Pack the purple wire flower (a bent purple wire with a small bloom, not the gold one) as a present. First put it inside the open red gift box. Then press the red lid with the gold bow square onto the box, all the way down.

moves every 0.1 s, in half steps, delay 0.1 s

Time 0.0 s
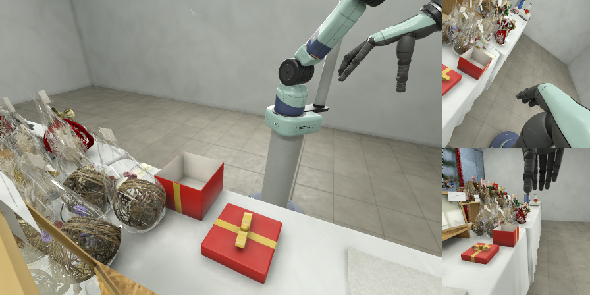C530 R586526378490599497412492546096t515488623i521606624m504606625r487607622l472604602e619470465

hold
Rm500498500
Ri498500500m500481499r500489501l500498501
Ri496500500m500456485r500458494l502476507
Ri495500500m502444462r502436467l506446496
Rm502457456r503447447l507438468
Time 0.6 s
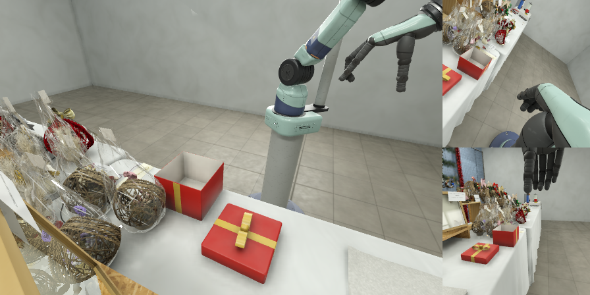C530 R586526378490599497412492546087t515488623i518605624m504574618r487579621l473591608e619470465

Ri498500500m502480467r502475452l504460454
Rm501495486
Rm500499493l501500485
Rt500501500i499499500m500500495r500500498l501500494
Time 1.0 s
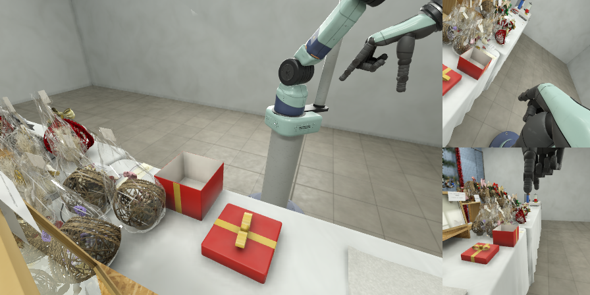C530 R586526378490599497412492546071t515488623i516605624m506543579r490540568l478539564e619470465

R488504502498500500500t500511501i499489501l501500496
R470510504t500512501
R442520507494500501500t500514499i500485496
R414530509491498504500t500512494i500487489
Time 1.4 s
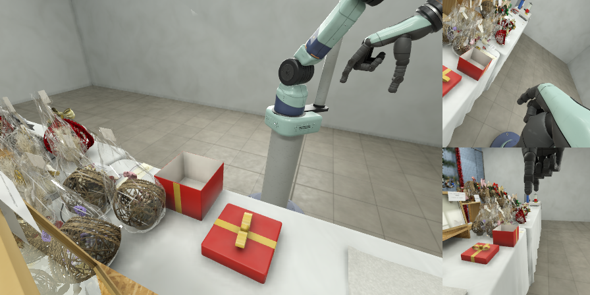C530 R583527379490599496412493546056t515498624i515595625m506543574r490540567l479539560e618470465

R391538513487498505500t500513486i501486483
R374546514487498505500t500511484i501489486
R367548516485498505500t501510488i502490493
R365548516485498505500t501513494i501490498
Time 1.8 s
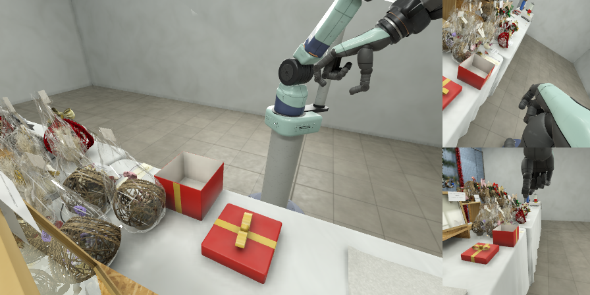C530 R565533380488599489411494546031t516514610i516577608m506543574r490540567l479539560e614467468

R365548516485498505500i501488500
R365548516485498505500t501511499i500495500
R365550516485498505500i501495500
R365548516485498507500t501505500i500497500
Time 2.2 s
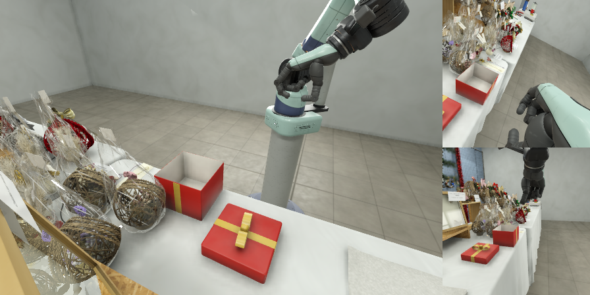C530 R543542383485597481411495545013t517527606i517566608m506543574r490540567l479539560e609465468

R364548514485498507500t500499500i500499500
R364548514485498507500t500501498i501492497m500500499r500501498l500500499
R365548516485496505500t500501500i500499500m500500501r500500499l501500500
R363550517485496505500t501505498i501493497m500500499r500500499l500500499
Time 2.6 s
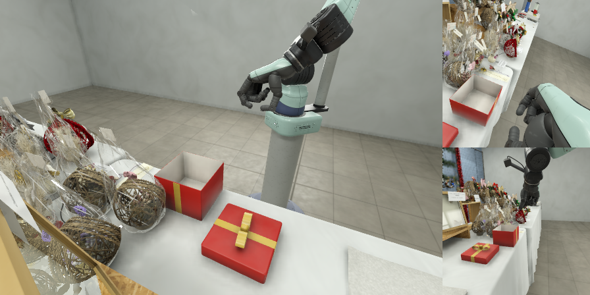C530 R520550385482595473411496545008t517529606i518562607m506543573r490540566l479539559e603466465

R363548517485498505500t502512495i502490495m500500497r500500497l500500497
R364550514485498505500t500500501i500502501m500500501r500500501l500500501
R364550514485498505500r500500501l500500501
R364550514485498505500m500500502
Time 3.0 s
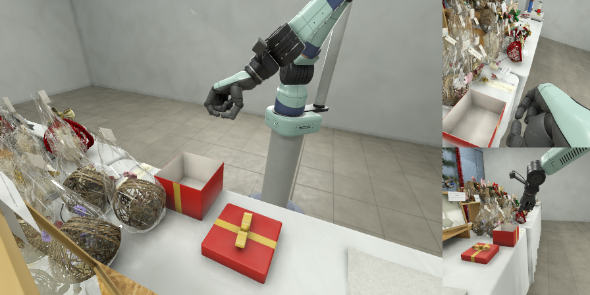C530 R498557387481591465410498543000t518536604i519558605m506543573r490540565l479539558e595468458

R364552514485498507500i499503501m500501501
R364554514485498507500t500499500
R366558514485498505500
R368562514485498505500
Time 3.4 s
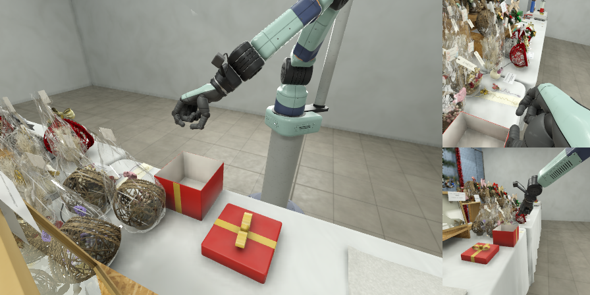C530 R476566390478588457409498542007t517531606i518563608m506544575r490540566l478539559e583474450

R370566513485498505500
R372570513485498505500
R374574514487498505500
R376578514487498505500
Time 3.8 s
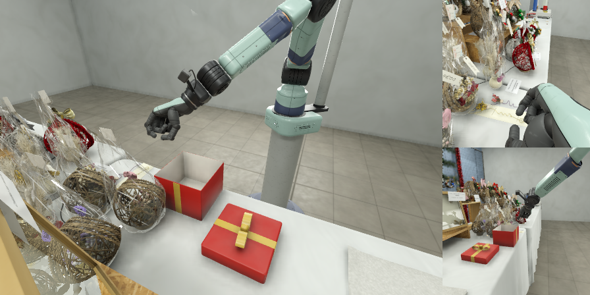C530 R454576392477583450409499541007t517531606i518563608m506544575r490540566l478539559e567482444

R382580513487498505500
R390580511487498505500
R406570508489498504500
R428556506
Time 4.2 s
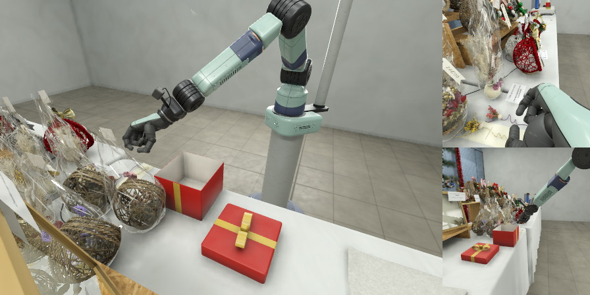C530 R435589394475579444409500540007t517531606i518563608m506544575r490540566l478539559e549494442

R454538503494500503500
hold
R492508500498500500500
hold
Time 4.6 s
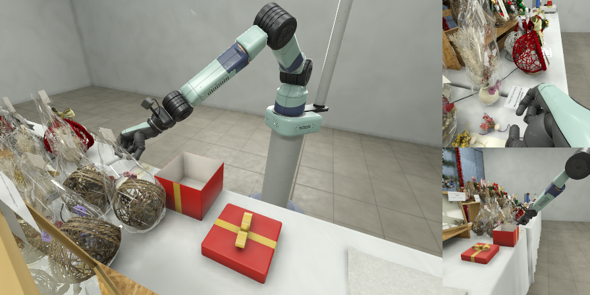C530 R428595394474577441408500540007t517531606i518563608m506544575r490540566l478539559e541502442

hold
R500500500
R498502498
R496506491506500499500
R493514483509500496500
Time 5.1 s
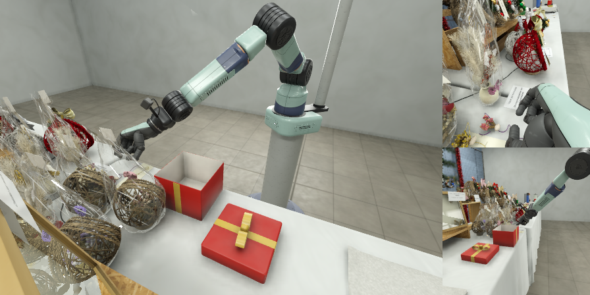C530 R427595394475577441408500540007t517531606i518563608m506544575r490540566l478539559e540502442

R488520472517500493500
R485526464520500490500
R484532460523500491500
R485536464519500492500
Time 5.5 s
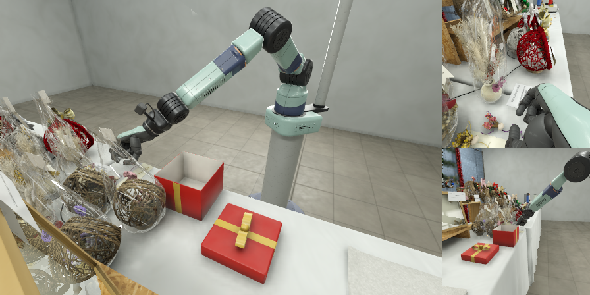C530 R426598391477582447408500540007t517531606i518563608m506544575r490540566l478539559e537505442

R489536474513500495500
R493532483507500496500
R498530490
R497526494
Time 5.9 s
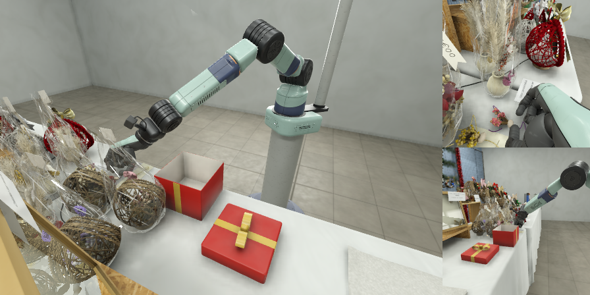C530 R424604386480587455408500540007t517531606i518563608m506544575r490540566l478539559e533513441

hold
hold
hold
Rt500501500i500499500
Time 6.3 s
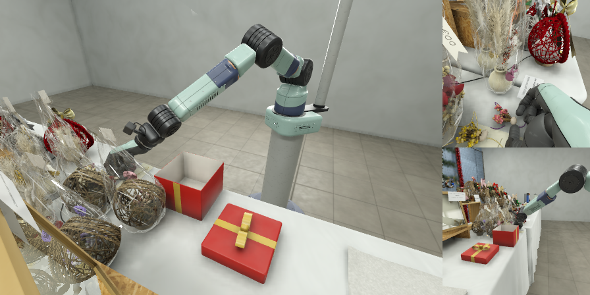C530 R423607385481587455408500540007t518531606i518563608m506544575r490540566l478539559e532516441

Rt500505500i501495500
hold
hold
Ri500495500
R500502500
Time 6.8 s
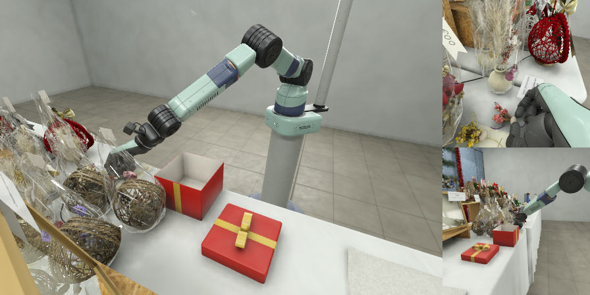C530 R423607385481587455408500540000t518536606i519559608m506544575r490540566l478539559e532516441

Rt499496500i500495500
Ri501495500
Rt500498500i500499500
Rt500503500i500499499m500500499r500500499l501500499
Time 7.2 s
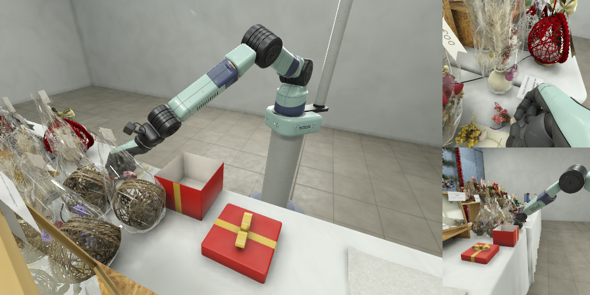C530 R423607386481587455408500540000t518533606i519553608m506544575r490540566l478539559e532516441

Rt500506499i500497498m500500497r500500497l501500497
Rt501507498i501496498
R500502500i501496498m500500497r500500497
R500494500t500506497i501495497m500500497r500500497l501501497
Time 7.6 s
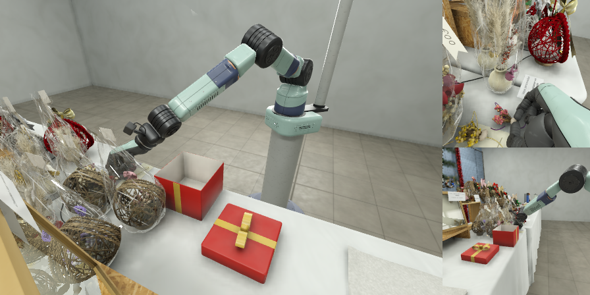C530 R424607385481587455408500540000t518536606i519553607m506544572r490540563l479539557e532516441

R500482500t500506497m500500497
R500462500m500500497r500500497
R500442502502498500500t501504498i501496498m500500497r500501497l500500498
R501418506504494499500i500497499m500500497e500438533
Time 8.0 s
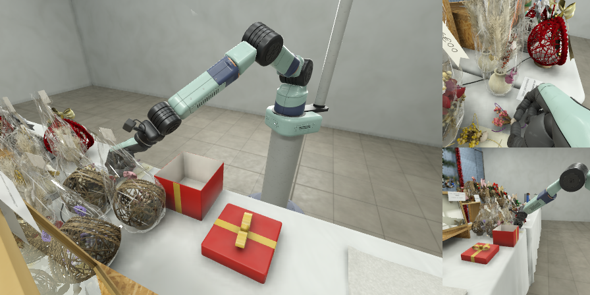C530 R424604385481587455408500540000t517536606i519553607m506544568r490540560l479540554e532514441

R502394512506490501500t501503499i500498499m500500497l500501498e501422545
R505376515506486501500r500502499l500501500
R509366517508482500500m500500499r500501500
R520370510510478500500m500500501r500501501
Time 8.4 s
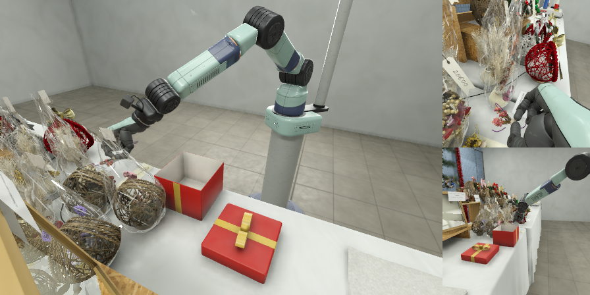C530 R424587387483589457406499535000t517536606i519553607m506544565r490541558l479541553e533503447

R542382498514472499500
R570412482516466501500
R595446465520460500500
R611478454520458500500
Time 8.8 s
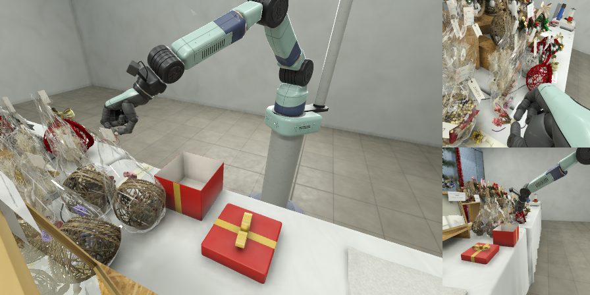C530 R432569387489592462402497519000t517536606i519553607m506544566r490542559l479541553e536489456

R620496446520458500500
R622502446520458500500
R625504443520456500500
R623506443520456500500
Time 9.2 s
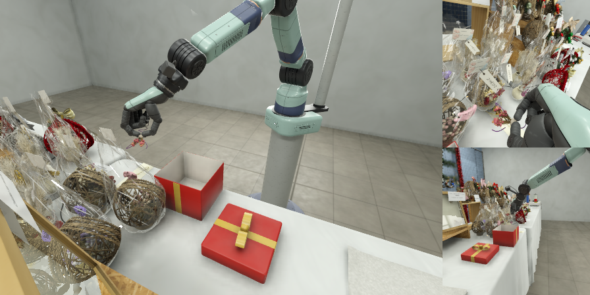C530 R452568379497596471400495495000t517536606i519553607m506544566r490542559l479541553e543481458

R625506443520456500500
R620506446520460500500
R614504449518462500500
R595504457516468499500
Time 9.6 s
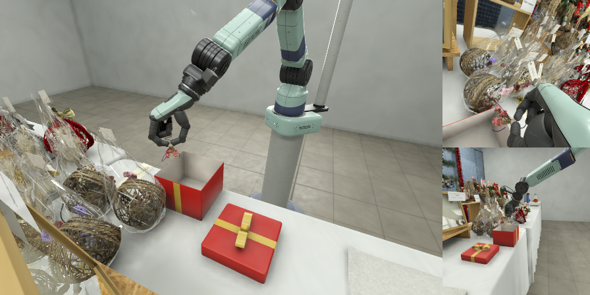C530 R472569370502598483404497471000t517536606i519553607m506544566r490542559l479541553e549478458

R575504467512474500500
R547502479508484498500
R526500489504490499500
hold
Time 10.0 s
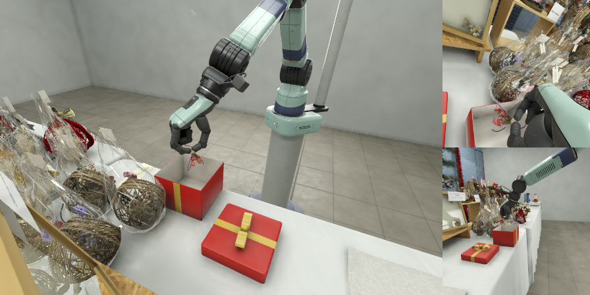C530 R484569365504599490410500457000t517536606i519553607m506544566r490542559l479541553e552477457

hold
hold
R500520500500496500500
R500540500500494500500
R500566500500494500500
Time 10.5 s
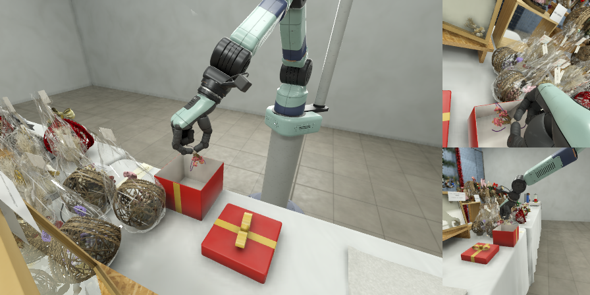C530 R485570365505599490410500456000t517536606i519553607m506544566r490542559l479541553e552477457

R500578500t501503498i500499500m500500501l500500501
R500590500
R500590500
R500592500
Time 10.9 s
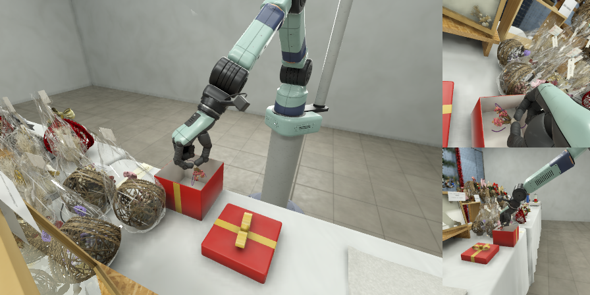C530 R485581365505599491412500453000t517536606i519553608m507544567r490542559l478541554e550481454

R500588500
R500578500
R500564502
R500550502
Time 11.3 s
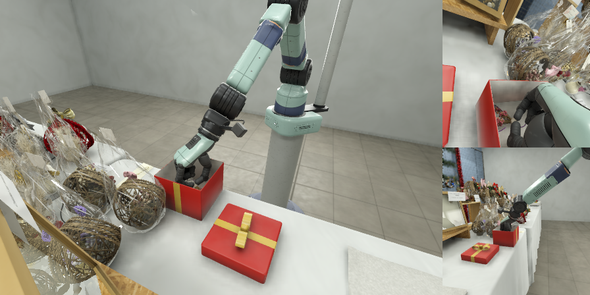C530 R485596365505599491412500453000t518537606i519553608m507544567r490542559l478541554e549487447

R500538500
R500526500
hold
hold
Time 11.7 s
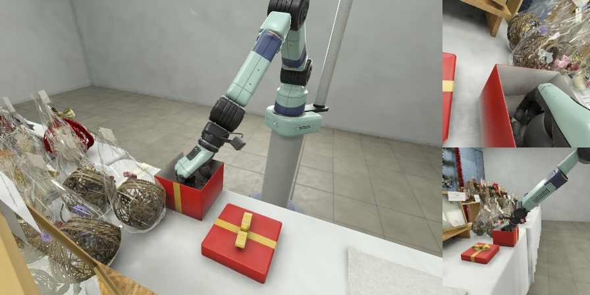C530 R485603365505599491412500453000t518537606i519554609m507544567r490542559l478541554e550491444

Ri501497498
hold
hold
Rt500499501i499502500m500500502r500499503l500500502
